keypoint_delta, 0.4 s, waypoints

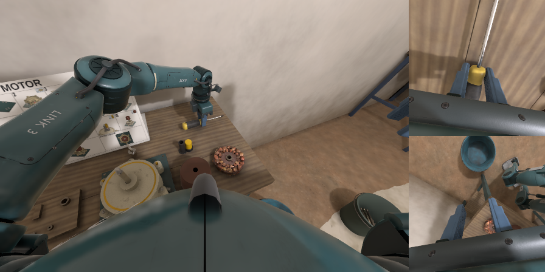R 390 198 202, -3 100 1, -35 0 -94, 40. L -11 458 472, 0 100 0, 42 0 -91, 26. Base. Head 0 50. Camera 491, 0 77 64, 100 0 0

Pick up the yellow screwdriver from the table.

R499500499502499501502500501 L506445478460500521499500478 B500500500 E501500
